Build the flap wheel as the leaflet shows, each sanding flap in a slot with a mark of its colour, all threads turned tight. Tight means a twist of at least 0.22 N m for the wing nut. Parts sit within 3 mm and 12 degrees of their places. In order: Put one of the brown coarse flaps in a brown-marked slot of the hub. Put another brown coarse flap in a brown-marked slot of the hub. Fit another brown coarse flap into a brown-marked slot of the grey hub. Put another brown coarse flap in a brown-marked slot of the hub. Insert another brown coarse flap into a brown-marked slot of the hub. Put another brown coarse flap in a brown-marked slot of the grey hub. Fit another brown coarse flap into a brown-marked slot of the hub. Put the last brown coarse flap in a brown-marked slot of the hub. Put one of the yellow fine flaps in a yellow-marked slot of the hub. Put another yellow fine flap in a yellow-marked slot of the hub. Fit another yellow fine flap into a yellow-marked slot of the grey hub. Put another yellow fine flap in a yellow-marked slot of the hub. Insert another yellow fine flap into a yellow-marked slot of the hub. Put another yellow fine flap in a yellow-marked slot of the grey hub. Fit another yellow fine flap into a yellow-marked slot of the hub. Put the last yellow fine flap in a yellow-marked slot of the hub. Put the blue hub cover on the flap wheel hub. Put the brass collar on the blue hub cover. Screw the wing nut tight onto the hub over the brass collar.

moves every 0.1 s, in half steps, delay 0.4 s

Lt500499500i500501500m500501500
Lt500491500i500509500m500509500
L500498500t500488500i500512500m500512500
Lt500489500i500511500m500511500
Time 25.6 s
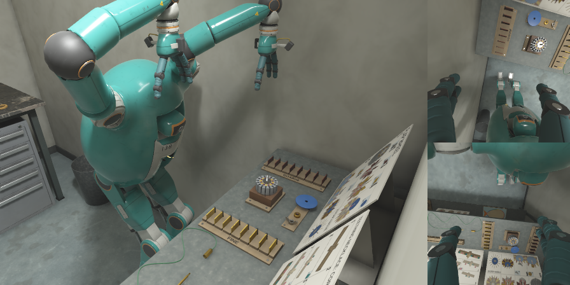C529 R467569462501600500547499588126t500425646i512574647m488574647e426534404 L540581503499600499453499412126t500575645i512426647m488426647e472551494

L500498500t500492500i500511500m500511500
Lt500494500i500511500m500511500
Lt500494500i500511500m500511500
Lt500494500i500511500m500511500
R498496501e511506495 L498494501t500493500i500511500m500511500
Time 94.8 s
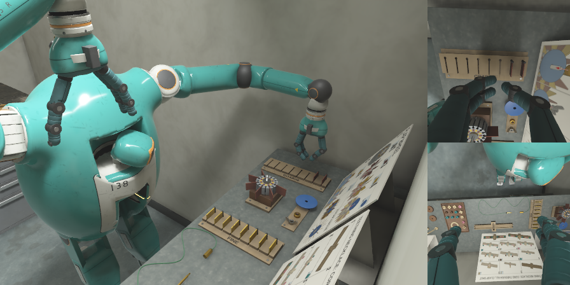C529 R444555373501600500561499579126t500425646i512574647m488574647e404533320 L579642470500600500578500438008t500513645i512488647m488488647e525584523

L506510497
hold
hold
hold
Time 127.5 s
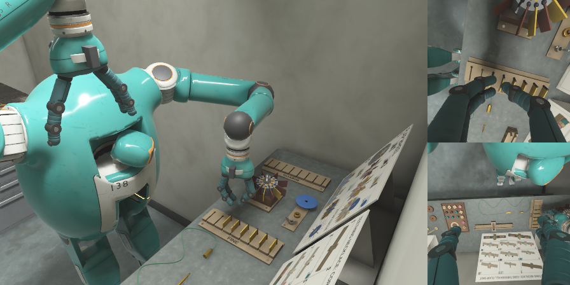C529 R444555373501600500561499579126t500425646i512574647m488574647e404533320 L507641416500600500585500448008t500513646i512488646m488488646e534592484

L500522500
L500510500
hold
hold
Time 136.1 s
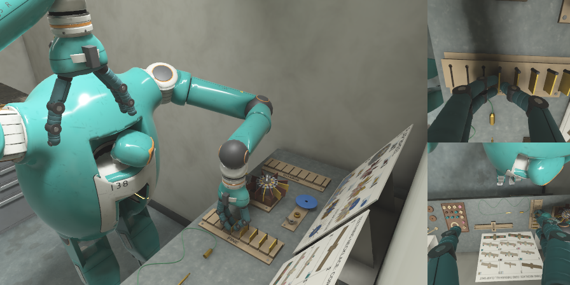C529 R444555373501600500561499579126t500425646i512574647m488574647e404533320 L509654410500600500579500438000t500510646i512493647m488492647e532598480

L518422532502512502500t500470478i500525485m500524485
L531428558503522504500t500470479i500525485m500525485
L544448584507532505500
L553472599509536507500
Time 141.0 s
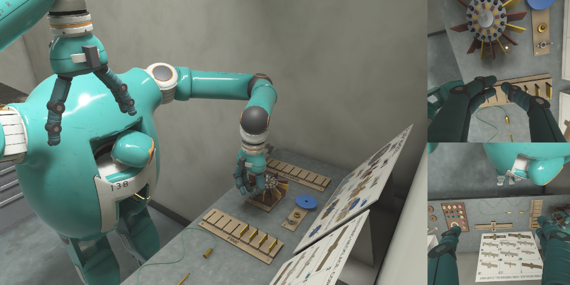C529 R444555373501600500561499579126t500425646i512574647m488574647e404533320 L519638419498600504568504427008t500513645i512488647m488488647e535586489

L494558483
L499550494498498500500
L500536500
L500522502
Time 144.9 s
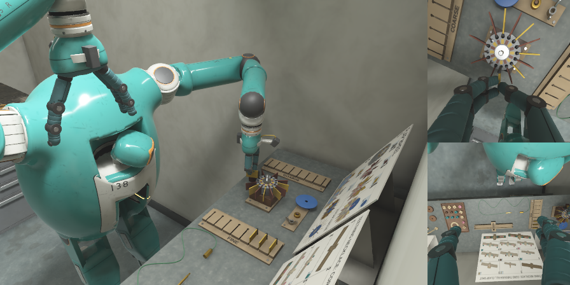C529 R444555373501600500561499579126t500425646i512574647m488574647e404533320 L524637452503599510472510405000t500507644i512494646m488494646e527574521

L500502500
L500506500
L500510500
L502510500
L502510500
L500510500
L500510500
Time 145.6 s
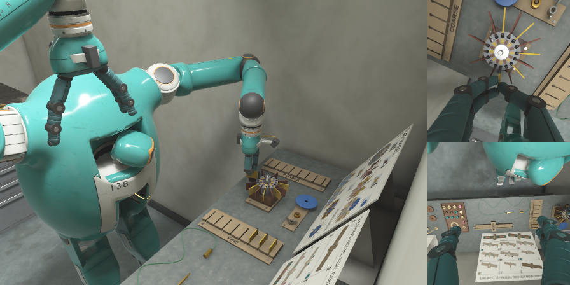C529 R444555373501600500561499579126t500425646i512574647m488574647e404533320 L524638452503599510472510405000t500507644i512494646m488494646e527574520

L500512500
L500512500
L500512500
L500510500
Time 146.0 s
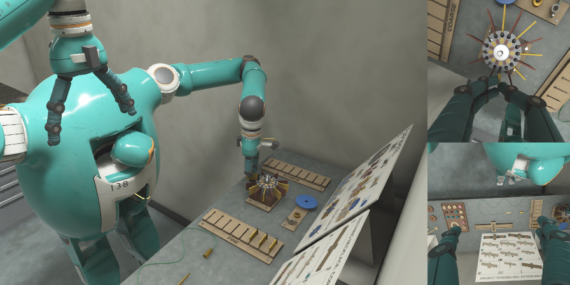C529 R444555373501600500561499579126t500425646i512574647m488574647e404533320 L524640452503599510472510405000t500507644i512494646m488494646e527575520

L500510500
L500508500
hold
hold
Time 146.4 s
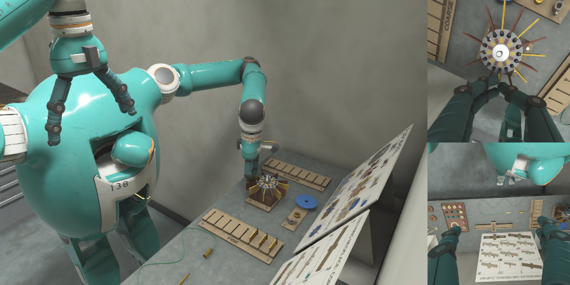C529 R444555373501600500561499579126t500425646i512574647m488574647e404533320 L524642452503599510472510405000t500507644i512494646m488494646e527577520

hold
Lt500485492i500513494m500514494
L500498500t500499500i500501500m500501500
L500496500t500501500i500499500m500499500
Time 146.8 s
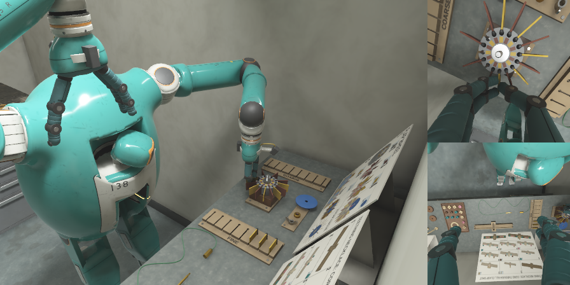C529 R444555373501600500561499579126t500425646i512574647m488574647e404533320 L524643452503599510472510405000t500507644i512494646m488494646e527577520

L500492500t500502500i500497500m500497500
L500484500t500502499m500497499
L500476496498498500500
L499474478498486498500
L497480455498472498500t500501500i500498500m500498500e519508460
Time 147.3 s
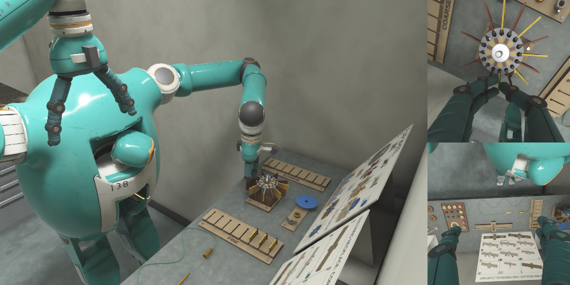C529 R444555373501600500561499579126t500425646i512574647m488574647e404533320 L524643452503599510472510405001t500509645i512492647m488492647e527577520

L495490427496454498500t500502501
L493498407495438495500i500498500
L492502398493432495500t500502501
L492500396493430495500
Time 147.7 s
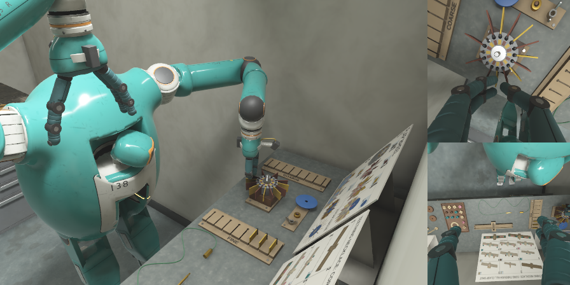C529 R444555373501600500561499579126t500425646i512574647m488574647e404533320 L524638447503600509482509402004t500511644i512490646m488490646e529576516

L492500398492430497500
L492502400492432497500
L493510407494436497500
L492520416494444499500
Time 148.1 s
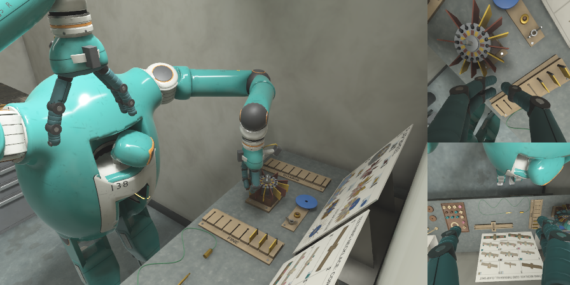C529 R444555373501600500561499579126t500425646i512574647m488574647e404533320 L522637424501600505536504407007t500513645i512488646m488489646e534584497

L494540437496456500500
L497554459496472498500
L498558480498486500500
L499550494498496500500
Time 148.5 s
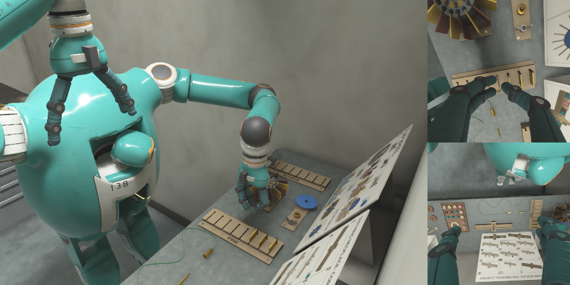C529 R444555373501600500561499579126t500425646i512574647m488574647e404533320 L521640406500600501570501428008t500513645i512488646m488489646e534590478

L500536500
L500522502
L500510500500500500500
hold
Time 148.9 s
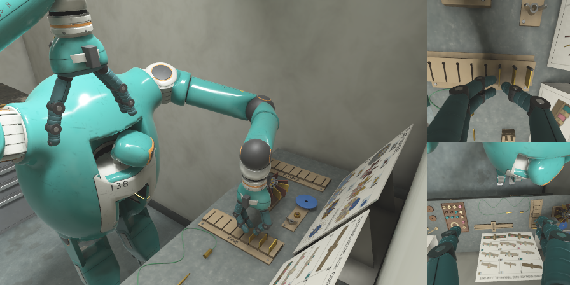C529 R444555373501600500561499579126t500425646i512574647m488574647e404533320 L521651400500600500579500438008t500513645i512488646m488489646e532596473

hold
hold
hold
Lt500496500i500505500m500504500
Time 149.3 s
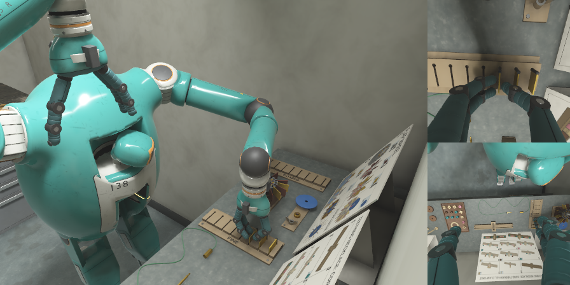C529 R444555373501600500561499579126t500425646i512574647m488574647e404533320 L521654400500600500579500438008t500513645i512488646m488489646e532598474

hold
Lt500495500i500505500
Lt500496500i500505500m500504500
L500484500t500501500i500501500m500504500
L500458500t500494497i500505497m500504498
L503434510500510500500t500481489i500515492m500513493
L506420531500528500500t500470481i500523487m500520488
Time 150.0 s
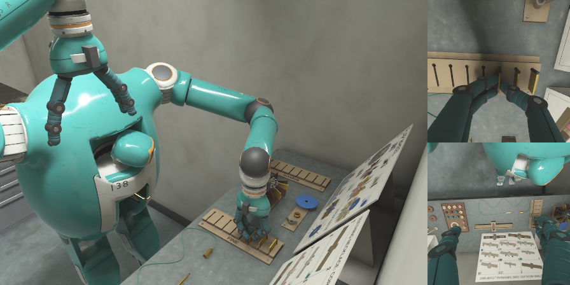C529 R444555373501600500561499579126t500425646i512574647m488574647e404533320 L521654400500600500579500438000t500509646i512492647m488492646e532598474

L511418556502552498500t500469479i500524486m500523487
L515424578504576498500
L517444595506590499500t500471480
L518474599506596501500
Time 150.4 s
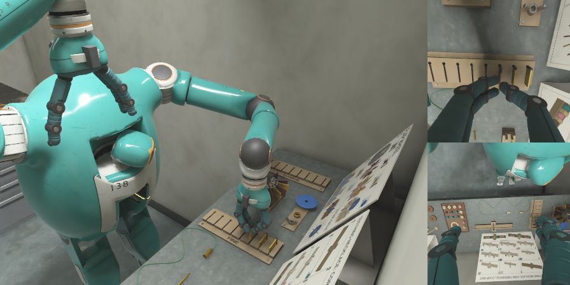C529 R444555373501600500561499579126t500425646i512574647m488574647e404533320 L521644402500600500575500434000t500508645i512494646m488494646e534591476

L516496599506594501500t500471481
L516500599508594501500
L517500597508594501500
L517500597508594501500
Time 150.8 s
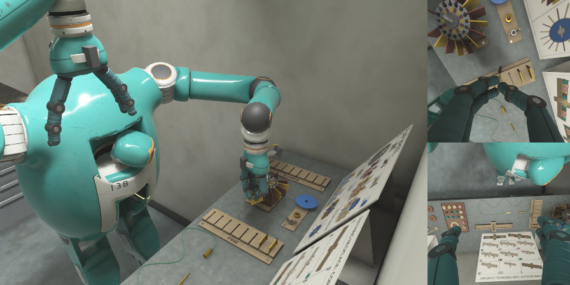C529 R444555373501600501561499579126t500425646i512574647m488574647e404533320 L524630420504600501527500404000t500507644i512494646m488494646e535581494

L517500595508592501500
L516502587510584501500
L512514570508568501500
L508534549506550503500
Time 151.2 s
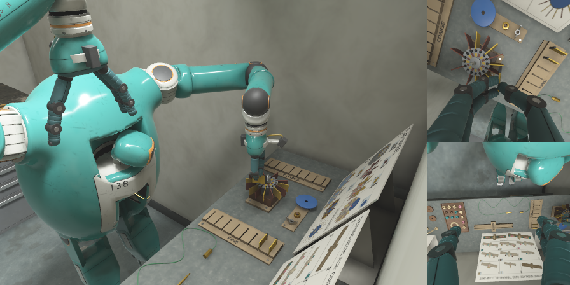C529 R444555373501600501561499579126t500425646i512574647m488574647e404533320 L528630443506600503452506413000t500507644i512494646m488494646e529574516

L506538531504530502500
L503526512502514500500
L500512502
hold
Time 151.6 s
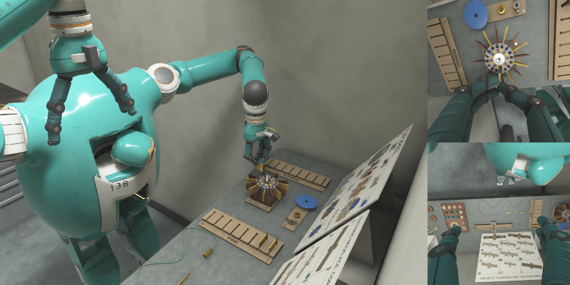C529 R444555373501600501561499579126t500425646i512574647m488574647e404533320 L531633459509600505415510448000t500507644i512494646m488494646e520566530

hold
hold
hold
hold
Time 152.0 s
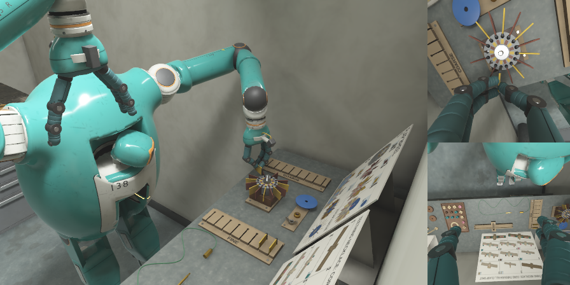C529 R444555373501600500561499579126t500425646i512574647m488574647e404533320 L531637460509599505412510453000t500507644i512494646m488494646e520566531

L502502500
L502506502
L500508502
L500508500
L500508500
L500510500
L500512500
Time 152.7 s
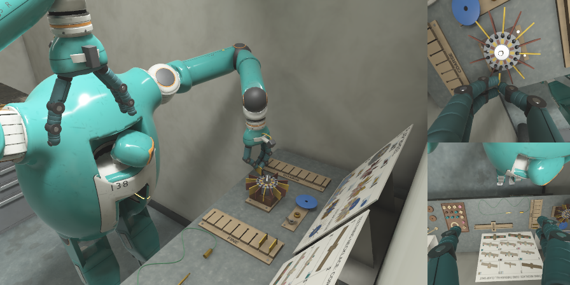C529 R444555373501600500561499579126t500425646i512574647m488574647e404533320 L531638460509599505412510453000t500507644i512494646m488494646e520567531

L500512500
L500510500
L500510500
L500512500
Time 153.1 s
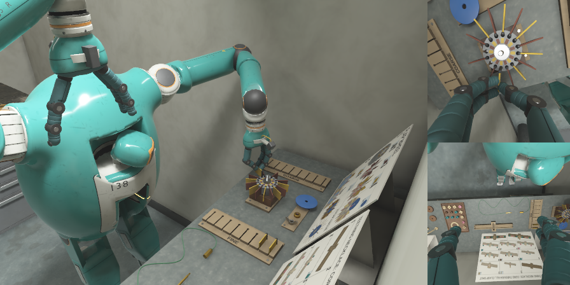C529 R444555373501600500561499579126t500425646i512574647m488574647e404533320 L531639460509599505412510453000t500507644i512494646m488494646e520568531

L500512500
L500508500t500472481m500523486
hold
hold
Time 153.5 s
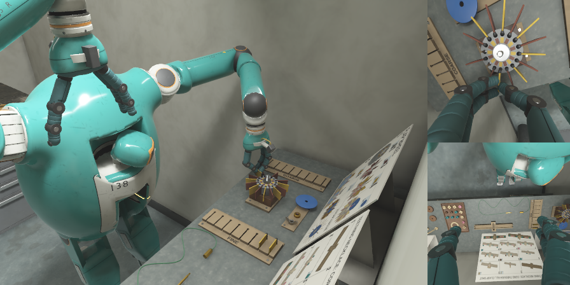C529 R444555373501600500561499579126t500425646i512574647m488574647e404533320 L531642460509599505412510453000t500507644i512494646m488494646e520569530

hold
Lt500485492i500513494m500512494
L500498500t500499500i500501500m500501500
L500496500t500501500i500499500m500499500
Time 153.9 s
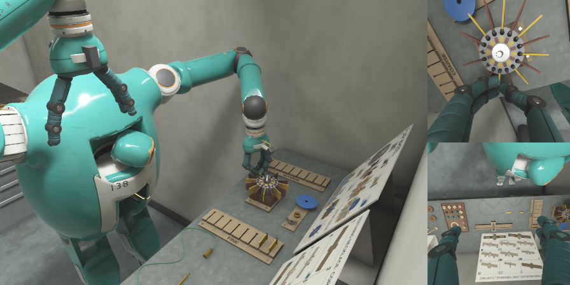C529 R444555373501600500561499579126t500425646i512574647m488574647e404533320 L531643460509599505412510453000t500507644i512494646m488494645e520570530

L500492500t500502500i500497500m500498500
L502482500t500502499m500498499
L500472496500496500500
L499460478498480500500m500499500e510490485
L496456453496460500500i500498500m500499501
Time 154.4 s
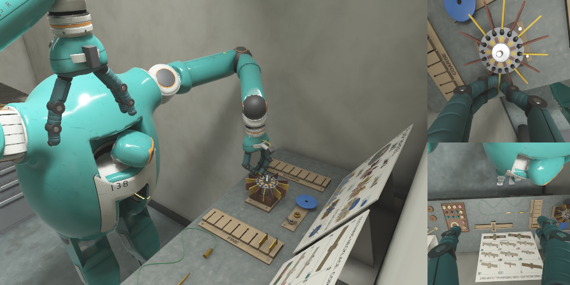C529 R444555373501600500561499579126t500425646i512574647m488574647e404533320 L531642460509599505412510453001t500510645i512491646m488492646e520569530

L495470423494436499500t500501501m500498501
L494490403492416499500t500502501i500498500m500498501
L493500394492408499500
L493500392492404499500i500499500
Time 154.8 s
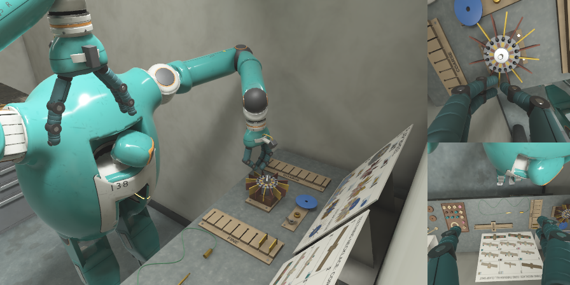C529 R444555373501600500561499579126t500425646i512574647m488574647e404534320 L530634454508600504424509435004t500511644i512490646m488490646e523568527

L493500394492406499500m500499500
L493502394494406499500e519526395
L491502394494404499500
L492504396494406499500
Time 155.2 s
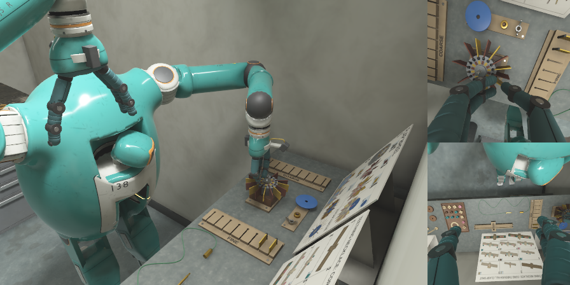C529 R444555373501600500561499579126t500425646i512574647m488574647e404533320 L529633434505600503473504404007t500512645i512489646m488489646e532580506

L492526402494412499500
L494548415496422500500
L496560435498440500500
L497562457498460500500
